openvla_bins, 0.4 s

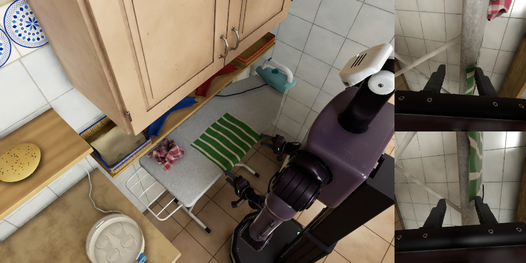R 364 45 1537, -77 -30 56, -23 -69 -68, 52. L 157 227 1409, -58 -46 67, -17 -74 -65, 53. Base. Camera 2140, -2 -58 -81

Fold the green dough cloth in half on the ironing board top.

124 121 123 146 108 143 101 125 120 124 153 113 139 101 128 128 128
